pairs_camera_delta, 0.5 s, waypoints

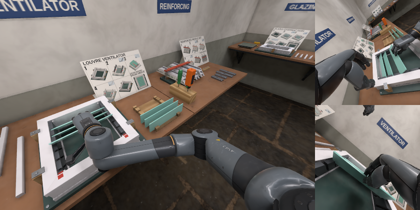R -319 97 519, -39 34 86, -57 -82 7, 0, tips 17 39 123, 24 55 124, 6 54 124, -14 43 57. L -543 -24 348, 8 67 74, -52 66 -55, 42, tips 17 -17 123, 26 -76 124, 6 -76 125, -13 -40 67. Base. Camera 499, 0 -77 -63

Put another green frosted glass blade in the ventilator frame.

R: position x=-16 y=+8 z=+30 rotation rx=-8.3 ry=+4.5 rz=-5.6 thumb thumb_x=+4 thumb_y=+28 thumb_z=-13 index index_x=-1 index_y=-16 index_z=-7 middle middle_x=+0 middle_y=-14 middle_z=-8 ring ring_x=+0 ring_y=+0 ring_z=+0 | L: position x=+0 y=+0 z=+0 grip=+1 thumb thumb_x=+0 thumb_y=+0 thumb_z=+0 index index_x=+0 index_y=+0 index_z=+0 middle middle_x=+0 middle_y=+0 middle_z=-1 ring ring_x=+0 ring_y=+0 ring_z=+1 | base forward=+0 left=+0 turn_left=+0.0
